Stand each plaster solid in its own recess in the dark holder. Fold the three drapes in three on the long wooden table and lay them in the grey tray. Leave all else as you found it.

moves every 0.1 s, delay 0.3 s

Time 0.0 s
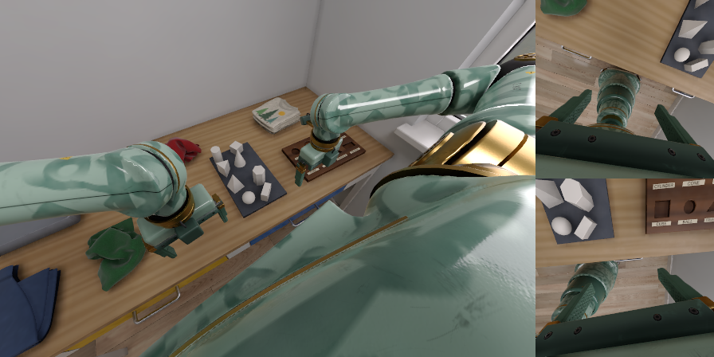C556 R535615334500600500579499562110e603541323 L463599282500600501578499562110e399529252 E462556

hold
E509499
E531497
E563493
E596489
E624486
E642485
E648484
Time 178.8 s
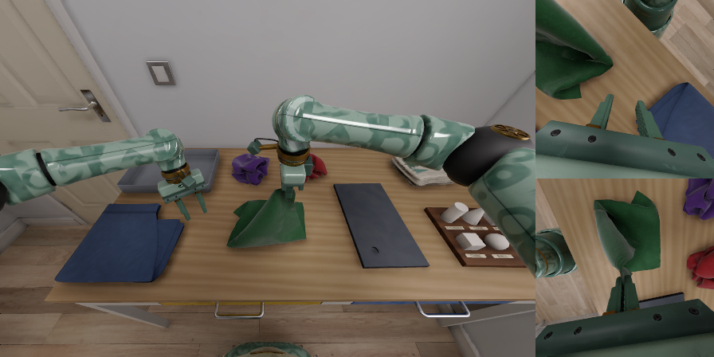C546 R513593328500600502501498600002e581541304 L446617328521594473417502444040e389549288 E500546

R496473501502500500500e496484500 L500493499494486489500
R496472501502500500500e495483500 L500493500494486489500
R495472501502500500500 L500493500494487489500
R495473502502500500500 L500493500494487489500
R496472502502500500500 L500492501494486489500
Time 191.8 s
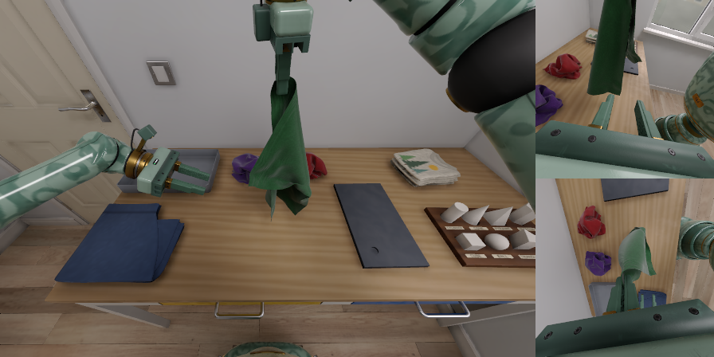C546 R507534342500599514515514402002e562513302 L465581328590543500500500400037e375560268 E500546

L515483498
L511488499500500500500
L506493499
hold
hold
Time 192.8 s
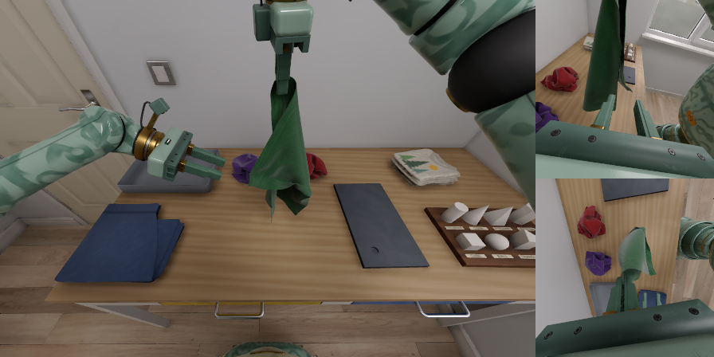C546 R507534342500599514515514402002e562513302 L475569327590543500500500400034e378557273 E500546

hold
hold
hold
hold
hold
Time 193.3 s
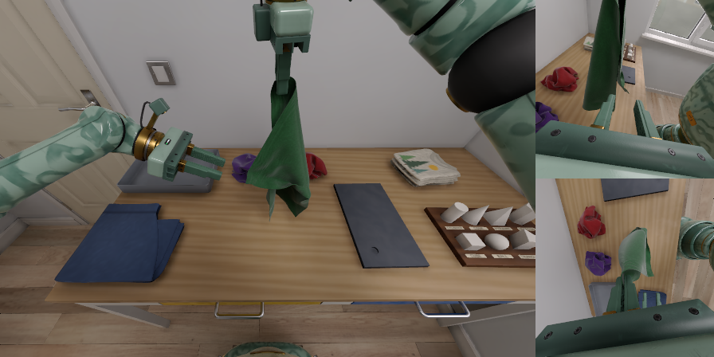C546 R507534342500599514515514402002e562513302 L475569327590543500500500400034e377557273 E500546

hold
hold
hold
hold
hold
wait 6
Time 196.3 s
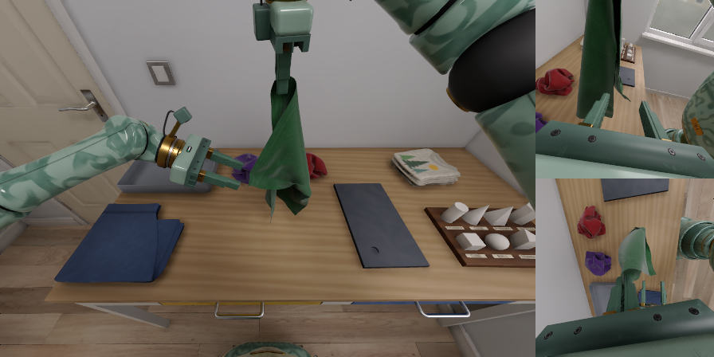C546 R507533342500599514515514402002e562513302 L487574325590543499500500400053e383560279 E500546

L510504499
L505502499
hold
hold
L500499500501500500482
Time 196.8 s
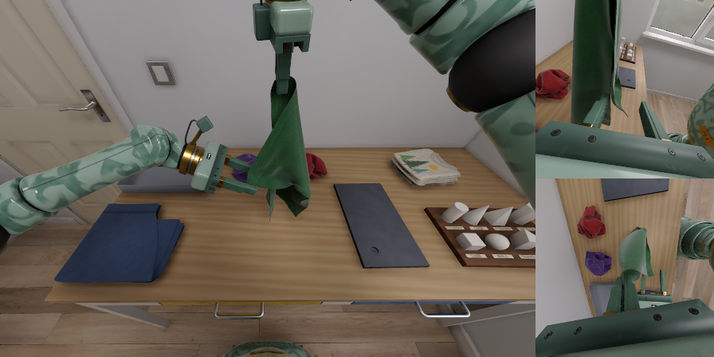C546 R507533342500599514515514402002e562513302 L494578325590543499500499400053e387562282 E500546

hold
hold
hold
L500500499500500500484
hold
hold
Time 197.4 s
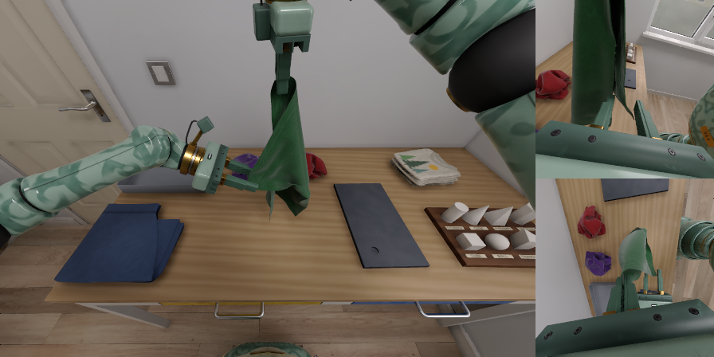C546 R507533342500599514515514402002e562513302 L494577325590543500500500400035e387562282 E500546

hold
hold
hold
hold
hold
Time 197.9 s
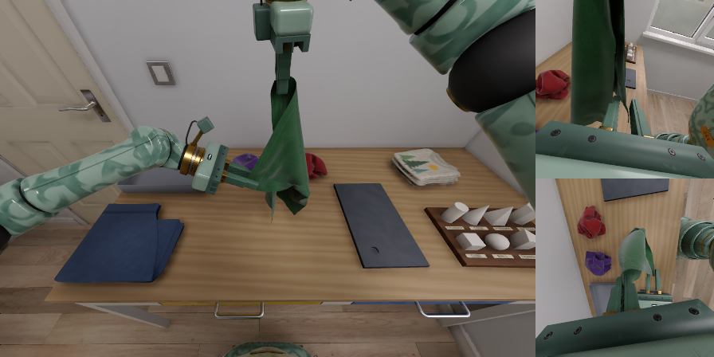C546 R507533342500599514515514402002e562513302 L494578325590543500500500400019e387562282 E500546

hold
hold
hold
hold
hold
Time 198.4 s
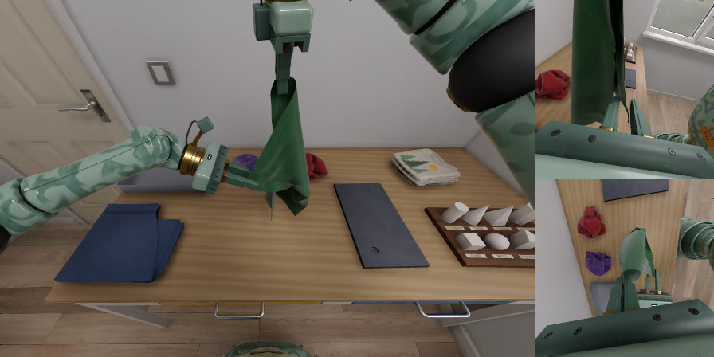C546 R507533342500599514515514402002e562513302 L494578325590543500500500400019e387562282 E500546

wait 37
L500499499500500501491
L500499499500500501491
L501499500500500500495
hold
L500500499
hold
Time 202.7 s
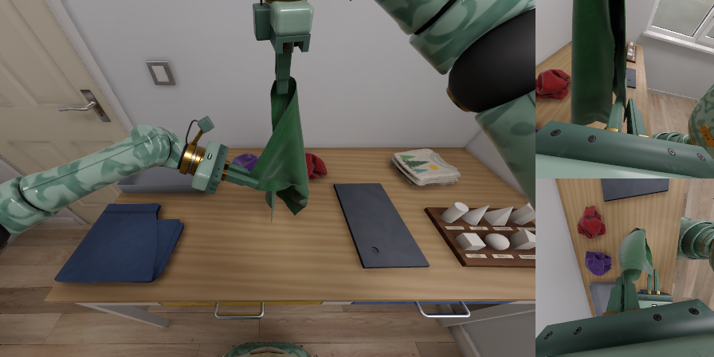C546 R507533342500599514515514402002e562513302 L494577325590544500500500400002e387562282 E500546

hold
hold
hold
hold
hold
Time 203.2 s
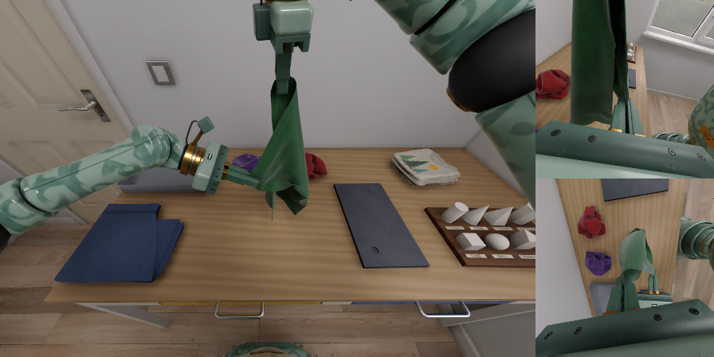C546 R507533342500599514515514402002e562513302 L494578325590544500500500400002e387562282 E500546

hold
hold
hold
hold
hold
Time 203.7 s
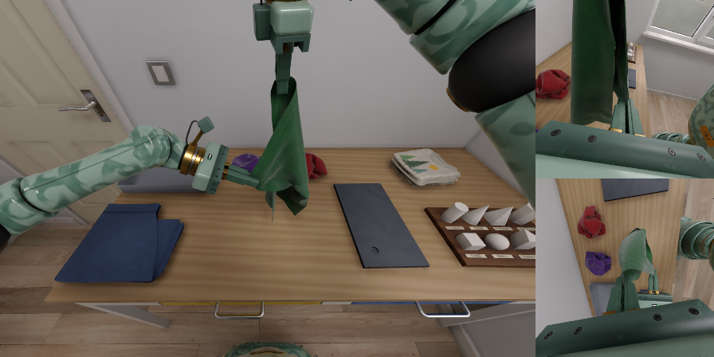C546 R507533342500599514515514402002e562513302 L494578325590544500500500400002e387562282 E500546

hold
hold
hold
hold
hold
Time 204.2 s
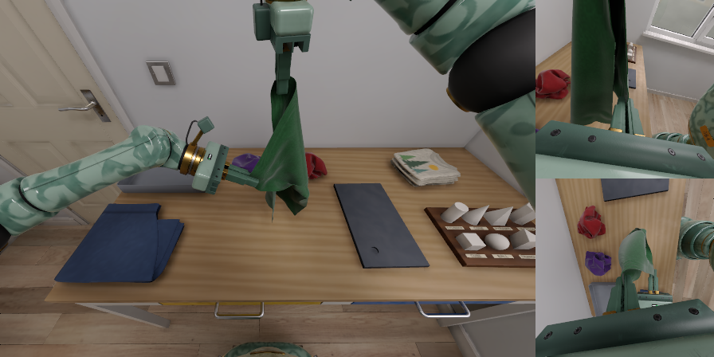C546 R507533342500599514515514402002e562513302 L494578325590544500500500400002e387562282 E500546

hold
hold
hold
hold
hold
hold
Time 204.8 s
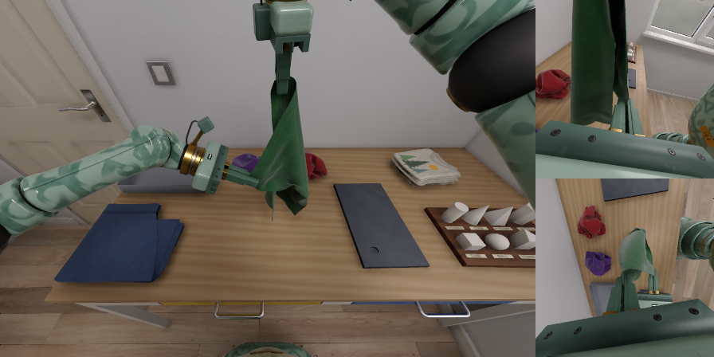C546 R507533342500599514515514402002e562513302 L494578325590544500500500400002e387562282 E500546

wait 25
R502499500501503501500 L499498501501500501500
R503499502501508502500 L497497503501499502500
R505498504501513504500 L496496505502499503500
R505498505502516505500 L495496506503499504500
R506498505503517505500 L494495507503499505500
R506498505502518505500 L493494507503498505500
R506498504502519505500 L494494507503498505500
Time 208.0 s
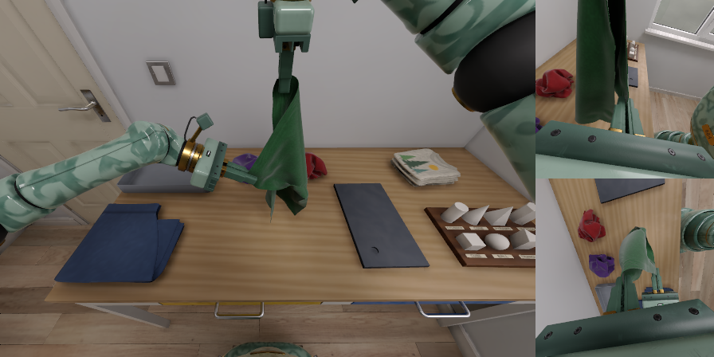C546 R509533343498599516498516401002e565513302 L492576327588547502501503400002e386560282 E500546

R506499504502518505500 L494495506503499505500
R506499505502518506500 L494494507503499505500
R506499505501518506500 L494494507503499504500
R506499505501518506500 L494494507503499504500
R505499505502518506500 L494494507503498505500
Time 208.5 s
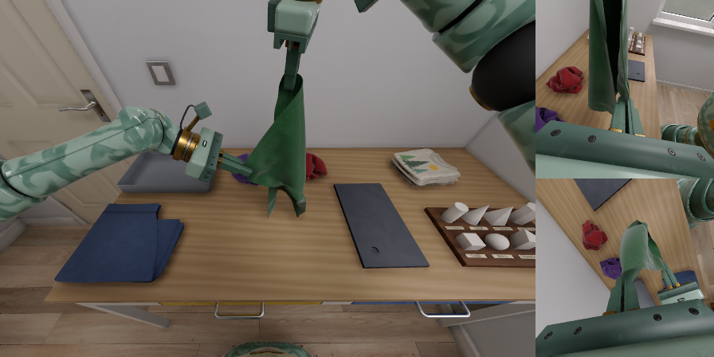C546 R512533346495598521464518408002e569513302 L489573331583555507503508400002e386555284 E500546

R505499504501518506500 L494493507503498505500
R506499504501518506500 L494494507503499505500
R506500505501517506500 L494494507503499505500
R505500505501517507500 L495494507504499505500e500488502
R505500504500518507500 L495493507504499504500
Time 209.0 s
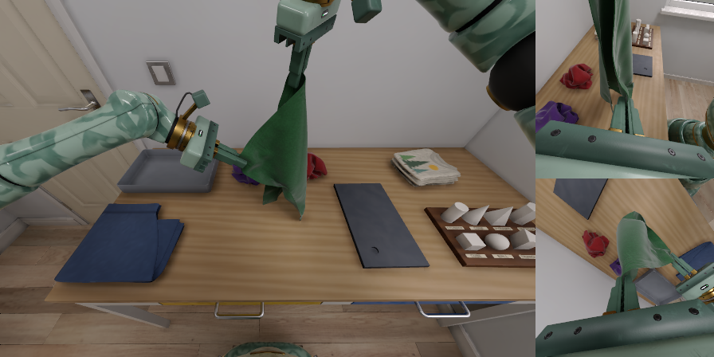C546 R515532349492597525434514426002e573512301 L486570335578561512504514401002e386551285 E500546

R505500504500518507500 L494493507503499504500
R505501504501517507500 L494494507503498505500
R506501505501517507500 L495493508503498505500
R506501504500517507500 L495493508503499505500
R505501504500518508500 L495493507503499505500
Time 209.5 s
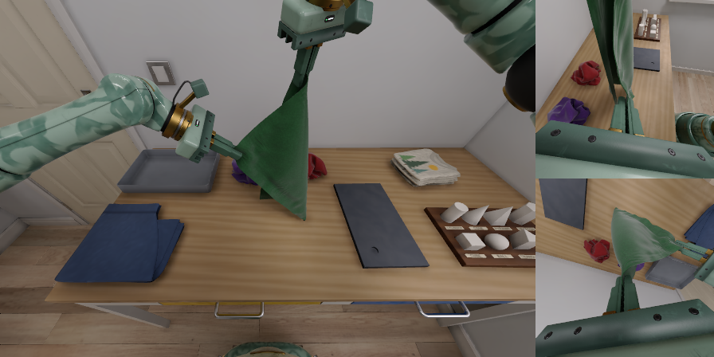C546 R517533352489595529413505451002e578512300 L483567339573566517505520402002e386546286 E500546

R504501504500518508500 L495493507503499505500
R505501504500517508500 L495493507503498504500
R505501504500517508500 L495493508503498504500
R505502504499517508500 L495493508504499505500
R504502504499517508500 L495493508503499505500
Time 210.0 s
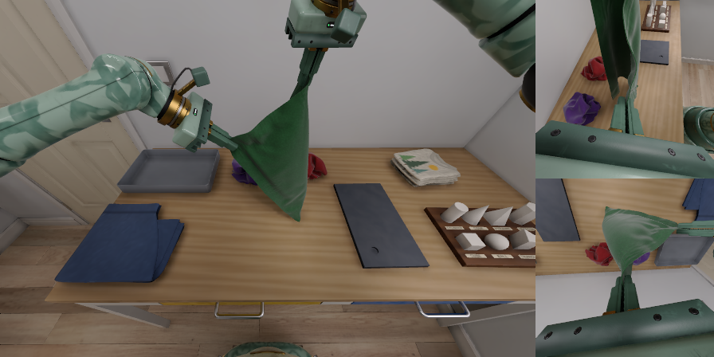C546 R520534354486593533402492480002e582513299 L480564343566571523505526403002e388542287 E500546

R504502504499516508500 L495492508503499505500
R505502503499516508500 L495492508503498505500
R505502503499517509500 L496492508503498504500
R504502504499517509500 L496493507503499504500
R504503504499517509500 L496492508504499505500
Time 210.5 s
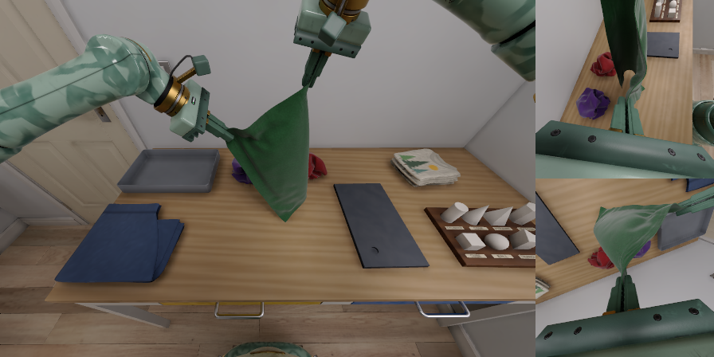C546 R522535357483592536403477511002e586514298 L477560348559575528505531405002e389538289 E500546

R504503504499516509500 L495492508504499505500
R504503504499516509500 L496492508503498505500
R504503503498516510500 L496492508503498505500
R504503503498516510500 L496492508503499504500
R504503503498516510500 L496492508503499504500
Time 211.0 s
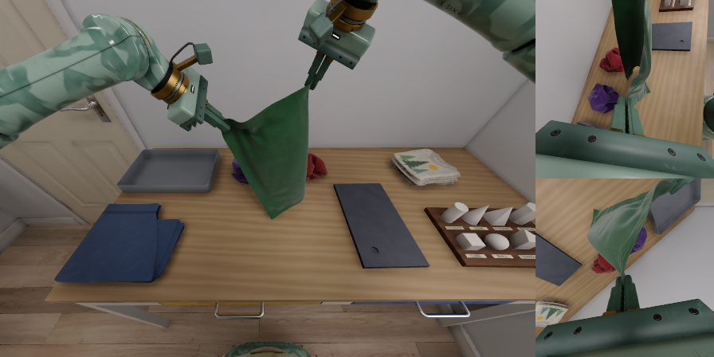C546 R525537359479589540416463540002e590515297 L475556352552578534505537407002e391534290 E500546

R503504503498516509500e506500497 L496492508503499505500
R503504503498516509500e506500497 L496492508504499505500
R503504504498516510500e507499496 L497491508504498505500
R503504503498516511500e508503497 L497492508503498505500
R503504503498516510500e506503498 L497492508503499504500
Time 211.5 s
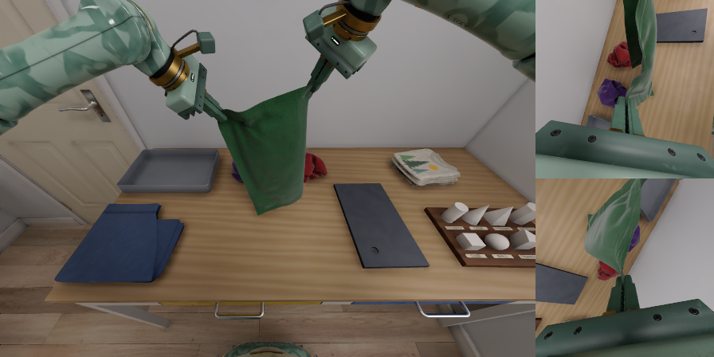C546 R526539361476587544439452563002e593515295 L473552356545580539503543410002e394530292 E500546

R503505503497515510500 L497492509503499504500
R502505503497515511500 L496492509503498505500
R502505503497515511500 L497491509503498505500
R503505503497515510500 L498491508503499505500
R502505502498513509500 L498493507503499504500
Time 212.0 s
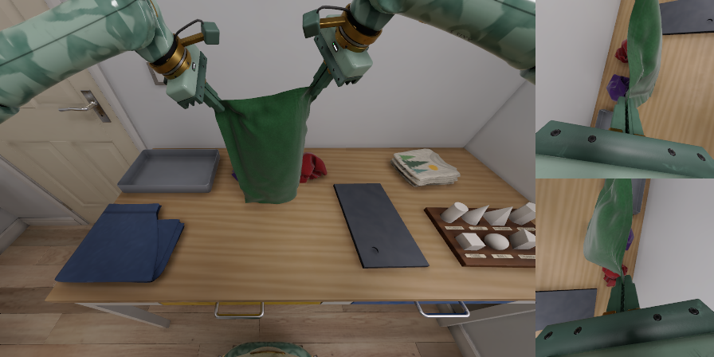C546 R528542363473584547470446579002e597517294 L471549361537581545502548412002e397526294 E500546

R501504502498511508500 L498494506503499503500
R501503502498509507500 L498495504502499502500
R501502501498506505500 L499497503501500502500
R501501500499503502500 L500498501501500501500
L500499500
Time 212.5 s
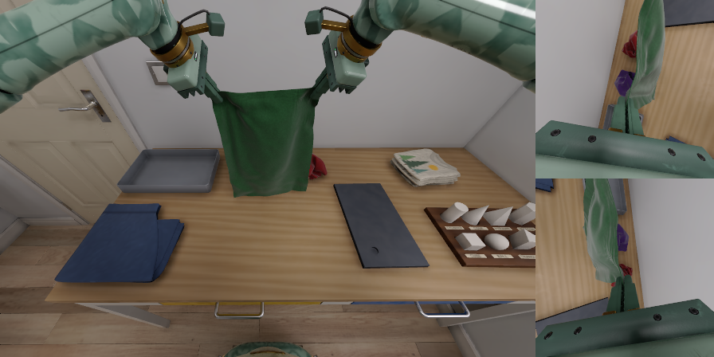C546 R529545365470582550497447585002e599519294 L470545365531582549500552414002e400524295 E500546

hold
hold
hold
R500499499
hold
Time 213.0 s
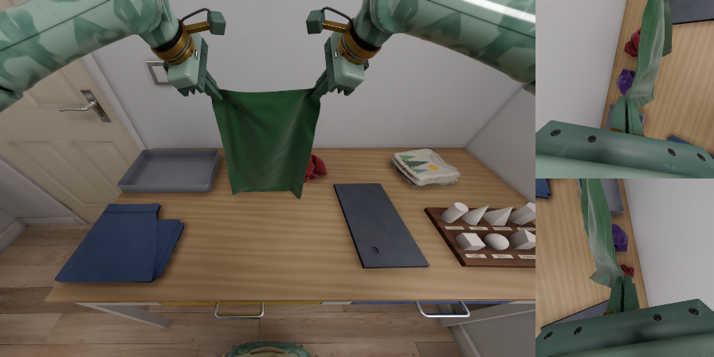C546 R529545365470582550500448585002e599519294 L470545366530581550500552415002e400523295 E500546

hold
hold
hold
hold
hold
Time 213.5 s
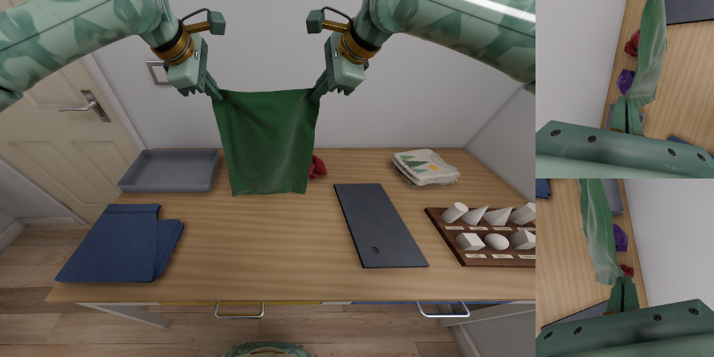C546 R529545365470582550500448585002e599519294 L470545365530581550500552415002e400523295 E500546

hold
hold
hold
hold
hold
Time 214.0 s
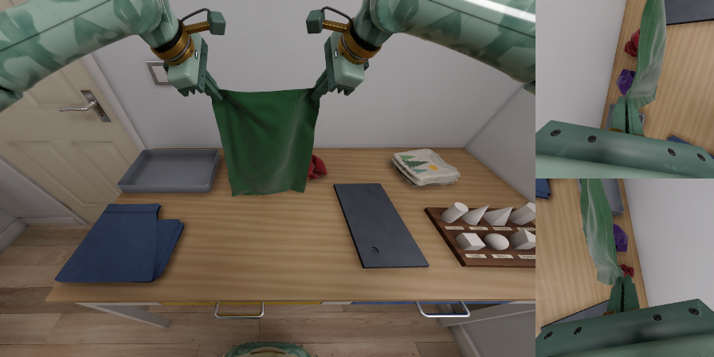C546 R529545365470582550500448585002e599519294 L470545365530581550500552415002e400523295 E500546

hold
hold
hold
hold
hold
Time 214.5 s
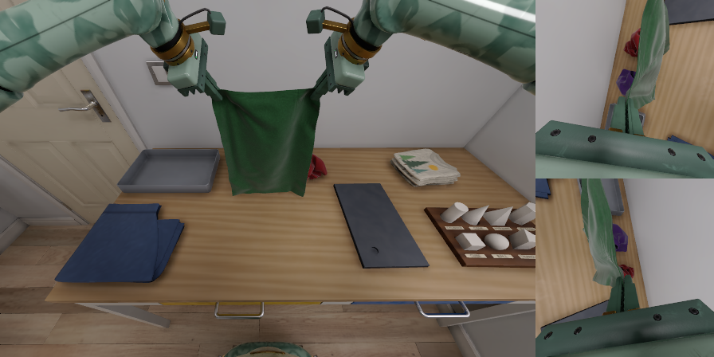C546 R529545365470582550500448585002e599519294 L470545365530581550500552415002e400523295 E500546

hold
hold
hold
hold
hold
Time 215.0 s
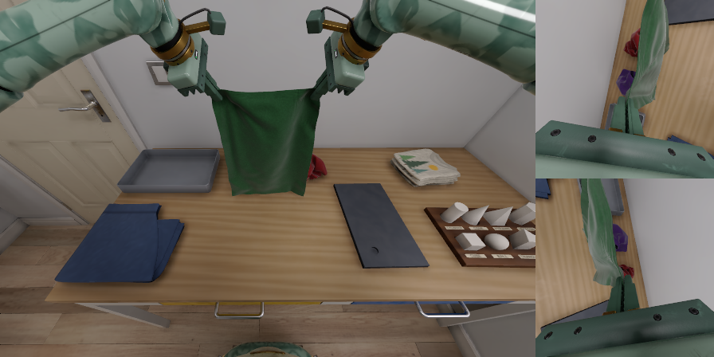C546 R529545365470582550500448585002e599519294 L470545365530581550500552415002e400523295 E500546

hold
hold
R500500500 L500500500
R500502504502500500500 L500502504501500500500
R500506508 L500506508502500500500
R500511510502501501500 L499511510502500500500
